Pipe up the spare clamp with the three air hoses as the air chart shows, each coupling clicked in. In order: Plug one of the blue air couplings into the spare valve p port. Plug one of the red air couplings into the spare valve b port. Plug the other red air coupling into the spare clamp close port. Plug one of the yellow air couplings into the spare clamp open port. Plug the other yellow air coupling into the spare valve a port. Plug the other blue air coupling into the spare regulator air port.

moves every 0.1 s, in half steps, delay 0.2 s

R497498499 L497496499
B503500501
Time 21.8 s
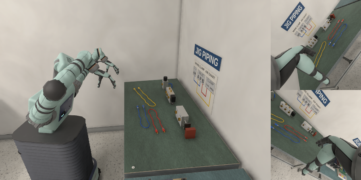C526 R450608483500600500599500488081t513490603i518589604m503590605e406578415 L443628592500600500401500512081t513510603i518411604m503410605e375628635

B511499503
R501498497 B521497507
B531496510
B540495513
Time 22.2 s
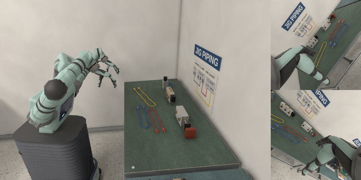C526 R452607484501600500599499488081t513490603i518589604m503590605e409578415 L444628593500600500401500511081t513510603i518411604m503410605e377628634

B548495515
B554494517
B558494519
B560494520
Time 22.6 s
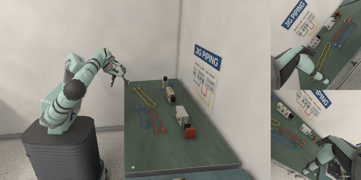C526 R472608484500600500600500492081t513490603i518589604m503590605e429579414 L460628592500600500400500507081t513510603i518411604m503410605e389628632

B560494520
B559493519
B556494518
B551495516
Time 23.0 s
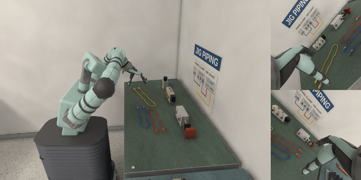C526 R500608487500600500600500499081t513490603i518589604m503590605e460578414 L481628594500600500400500501081t513510603i518411604m503410605e406628629

B544495514
B536496512
B527497509
B517498505
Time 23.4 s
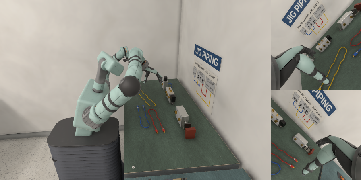C526 R522608490500600500600500503081t513490603i518589604m503590605e487578415 L498628597499600500400499496081t513510603i518411604m503410605e422628628

hold
hold
hold
hold
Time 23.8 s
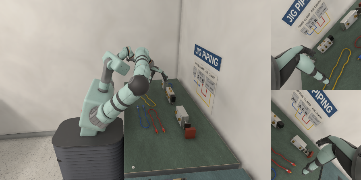C526 R528608491500600500600500505081t513490603i518589604m503590605e496578416 L502628597500600500400500495081t513510603i518411604m503410605e428628628

hold
hold
hold
hold
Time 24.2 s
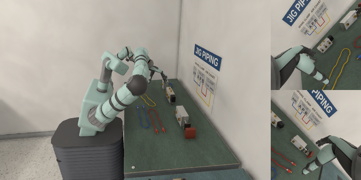C526 R528608491500600500600500505081t513490603i518589604m503590605e496578416 L502628597500600500400500495081t513510603i518411604m503410605e428628627

R495494498 L495494498
R495482498e489480500 L495482498e496482500
R494464496499500498500e474454501 L494464496501500497500e488460499
R492450497501500497500e470440500 L492450497e484442498
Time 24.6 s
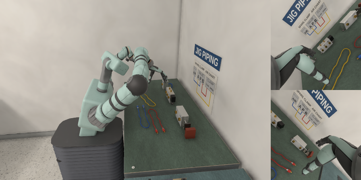C526 R527608491500600500600500505081t513490603i518589604m503590605e496578416 L502628597500600500400500495081t513510603i518411604m503410605e428628627

R492452497e475442502 L492450497e486438498
R499462498e482450504 L499460498e488440499
R508478499e491464504 L505476498499500503500e493456499
R510496498501500502500e499484503 L508492499
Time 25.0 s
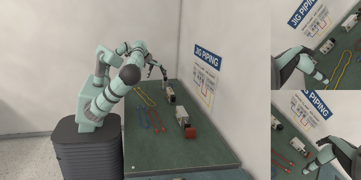C526 R526597491501600500600499505081t513490603i518589604m503590605e489566416 L500617597501600500400501495081t513510603i518411604m503410605e425617627

L505500498
R501500497
hold
hold
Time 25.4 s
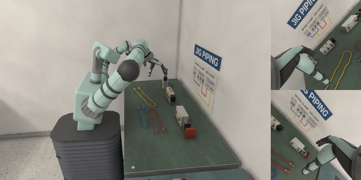C526 R528597491500600500600500505081t513490603i518589604m503590605e488561416 L502617597499600500400499495081t513510603i518411604m503410605e424611627

L495494498
Le497490497
Le489482496
Le487478495
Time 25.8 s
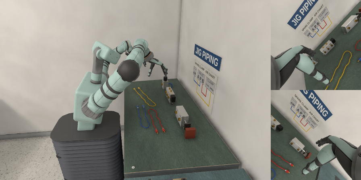C526 R527596491500600500600500505081t513490603i518589604m503590605e488561416 L502616597500600500400500495081t513510603i518411604m503410605e424611627

Le487478495
Le487478495
L521492513505494487500t500495501i500505501m500506500
L562486536510486463500t500489501i500511501m500511500e497498499
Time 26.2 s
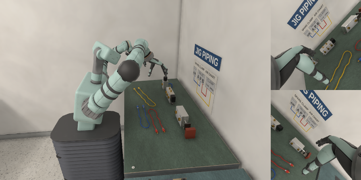C526 R528596491500600500600500505081t513490603i518589604m503590605e488561416 L502616597500600500400500495081t513510603i518411604m503410605e421607626

L587480553518484446500t500489501i500512501m500512500
L588478559526490440500t500488500i500511500m500512500
L579476554533500441500t500489500i500511500m500512500
L569474546540508443500t500488500i500511500m500512500
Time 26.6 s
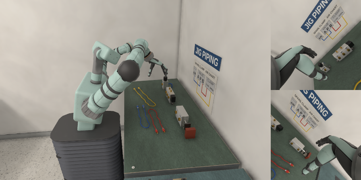C526 R528596491500600500600500505081t513490603i518589604m503590605e488561416 L517614607528596511405529488065t513500605i518423606m503422605e420606626

L556474528548518446500t500488500i500511500m500512500
L543480509554526450500t500489500i500511500m500511500
L533490481546538455500t500491500i500506500m500505500
L522502442528552464500t500497500i500504500m500504500
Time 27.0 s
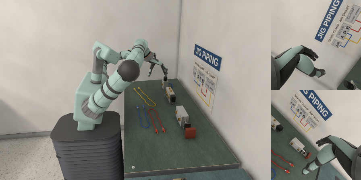C526 R527596491500600500600500505081t513490603i518589604m503590605e488561416 L533608616565569532425565511038t513486605i518436606m504436605e419611627

L506510414504564470500t500501500m500501500
L487512398481574478500t501492498i500508498m500504499
L468510394472578482500t500498500i500501500m500501500
L451506395471580480500t500492498i500504499m500503499e514520502
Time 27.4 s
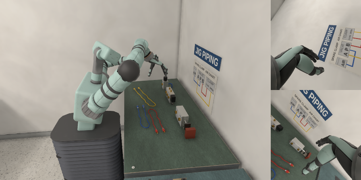C526 R528596491500600500600500505081t513490603i518589604m503590605e488561416 L538609602589545508457578545028t513481605i518442606m504441605e419618627

L443522401490578478500t499502501i500497501m500499501e523516503
L441554406525572472500m500499500
L438584410546570466500
L436602410553570467500i500499500
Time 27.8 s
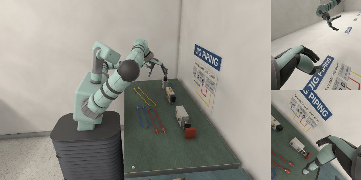C526 R527596491500600500600500505081t513490603i518589604m503590605e488561416 L527614578583530453498586551021t513477604i518444605m504443605e421622628

L438608420552570475500
L438608436551570482500e575476497
Re503502503 L440606450553570485500e571526497
L447608460557572490500
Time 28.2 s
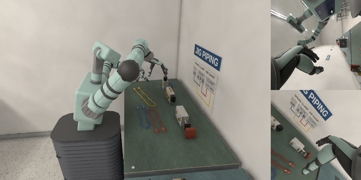C526 R528596491500600500600500505081t513490603i518589604m503590605e488561416 L513638559558537428547557567025t512479605i518442605m504442605e432617628

L454606470562574492500
L467594484567572494500
L483580497571568497500
L500560509576560499500
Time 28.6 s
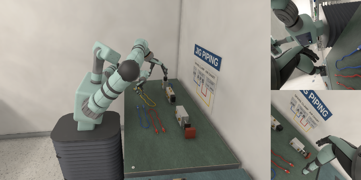C526 R528596491500600500600500505081t513490603i518589604m503590605e488561416 L501663552521565427584526548025t512479605i518442605m504442605e447626626

L513538520582552496500
L527514527587544494500
L533496525580532493500
L519490513546516495500
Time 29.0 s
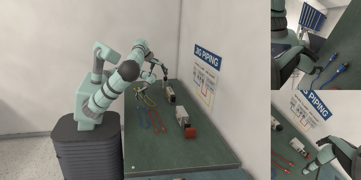C526 R528596491500600500600500505081t513490603i518589604m503590605e488561416 L502676556499596472599506516025t512479605i518442605m504442605e469629618

L503494503
hold
hold
hold
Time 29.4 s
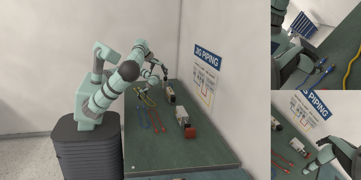C526 R528596491500600500600500505081t513490603i518589604m503590605e488561416 L506675560500600500600500506025t512479605i518442605m504442605e481623611

hold
L498496496
L496494495
hold
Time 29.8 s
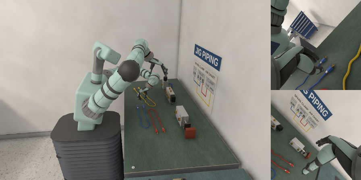C526 R528596491500600500600500505081t513490603i518589604m503590605e488561416 L506676560500600500600500506025t512479605i518442605m504442605e481623611

hold
L499530498501498497500
L499560498499494494500t500501500i500498500m500499500
L500564500499492494500
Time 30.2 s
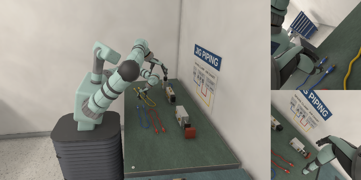C526 R527596491500600500600500505081t513490603i518589604m503590605e488561416 L506676560501600500600499506025t512479605i518442605m504442605e481623611

L497558499502494495500i500499500
L497548499500496496500
L497536499
L497518499
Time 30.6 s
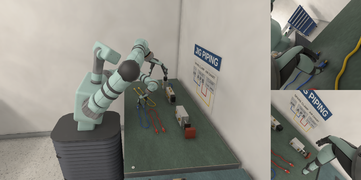C526 R528596491500600500600500505081t513490603i518589604m503590605e488561416 L506691560504600501599496511027t512480605i518441605m504441605e480631611

L499506498
hold
Li500498501
hold
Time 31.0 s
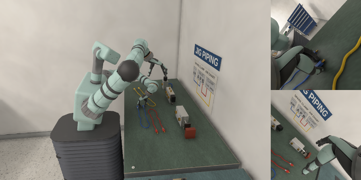C526 R527596491500600501600500505081t513490603i518589604m503590605e488561416 L505694560504600500599496511026t512480605i518442605m504441605e480634611

L502504499
L500502500i499498501
Li499498501
hold
Li499497500
hold
Lt501496499i500502500m500502500
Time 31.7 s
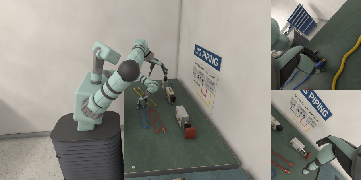C526 R527596491500600500600500505081t513490603i518589604m503590605e488561416 L506693560504600500599496511026t512480605i518441605m504441605e480633611

Lt501493499i500504500m500504500
Lm500504500
Lt500496500i500504500m500504500
Lt500498500i500505500m500504500
Lt500498500m500504500
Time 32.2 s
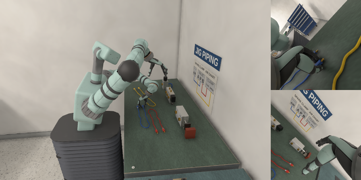C526 R527596491500600500600500505081t513490603i518589604m503590605e488561416 L506693560504600500599496511019t513474604i518442605m504444605e480634611

Lt500497500i500506500m500505500
Lt500501500i500507499m499500500
Lm500499500
Li500508499
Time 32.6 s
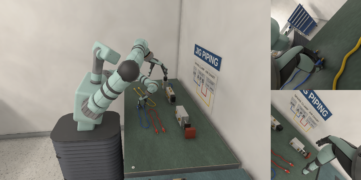C526 R527596491500600500600500505081t513490603i518589604m503590605e488561416 L505693560504600500599496511015t513473604i518443606m504448606e480633611

hold
hold
Li499510499
hold
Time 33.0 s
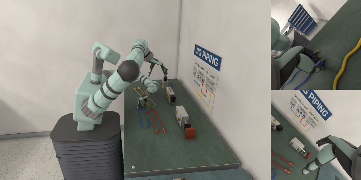C526 R527596491500600501600500505081t513490603i518589604m503590605e488561416 L505693560504600500599496511017t513475604i518444607m504447605e480634611

Li499511498
Li500513498
Lt500494498i499513496m500503499
L504506500t501487496i499517494m500505498
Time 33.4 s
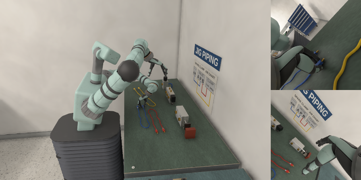C526 R527596491500600500600500505081t513490603i518589604m503590605e488561416 L505693560504600500599496511016t513475604i518445607m504447605e480633611

Lt502481494i498520492m500507498
hold
L502502499m500505498
L502492499
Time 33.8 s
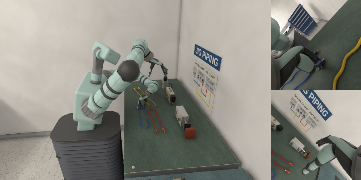C526 R527596491500600500600500505081t513490603i518589604m503590605e488561416 L505693560504600500599496511010t513472604i518450607m503449605e480634611

L502480499
L499464498500502504500t502482493i500515494
L497452497500500509500
L497450499
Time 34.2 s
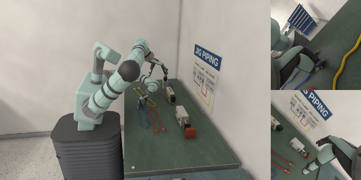C526 R528596491500600500600500505081t513490603i518589604m503590605e488561416 L506691560504600500599496511009t513472604i517451606m503450604e480633611

L497456499
L497472499
hold
L499496498i497513495
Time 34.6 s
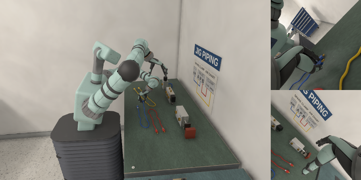C526 R527596491500600500600500505081t513490603i518589604m503590605e488561416 L506681560501600500599499511009t512472604i519452606m503450604e480627611

hold
hold
hold
L518486512500516500500
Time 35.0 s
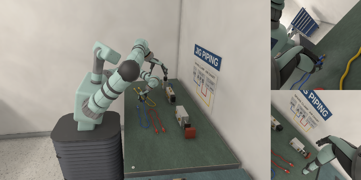C526 R528596491500600500600500505081t513490603i518589604m503590605e488561416 L506681560501600500599499511009t512472604i517451606m503450604e480627611

L538476527501534502500
L547474532501544502500
L547478532500548500500
L544482531500552500500
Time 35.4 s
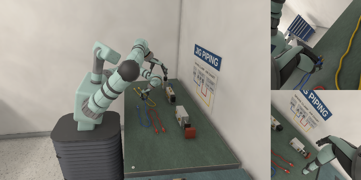C526 R527596491500600500600500505081t513490603i518589604m503590605e488561416 L512678564499600500600501494009t512472604i517451606m503450604e483622609

L542486530501554497500
L541492528501556497500
L541496528500556500500
L541498528500556500500
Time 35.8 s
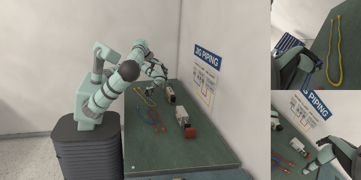C526 R528596491500600500600500505081t513490603i518589604m503590605e488561416 L522675571500600500590500456009t512472604i516451606m503450604e489612603

L541500528501556497500
L540504530501554497500
L542508530501554497500
L544516529499554498500
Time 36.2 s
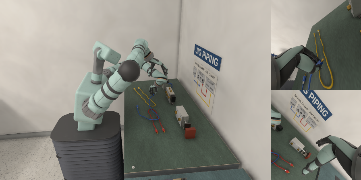C526 R528596491500600500600500505081t513490603i518589604m503590605e488561416 L532676577499600500564500423009t512472604i516451606m503450604e491606599

L544522529500552500500
L547524527501546497500
L551522521501538497500
L547514512499522498500
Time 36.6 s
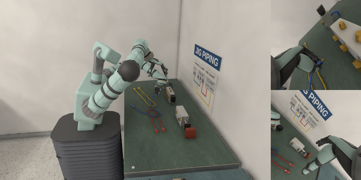C526 R528596491500600500600500505081t513490603i518589604m503590605e488561416 L542680584499600500529500404009t512472604i516451606m503450604e492606598

L537508503
L522502499
hold
hold
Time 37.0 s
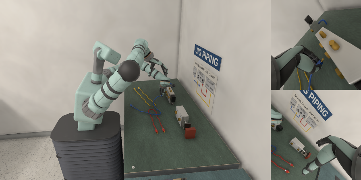C526 R528596491500600500600500505081t513490603i518589604m503590605e488561416 L552683587499600500516500401009t512472604i516451606m503450604e495609596

hold
hold
L502496499502500499500
L505496498
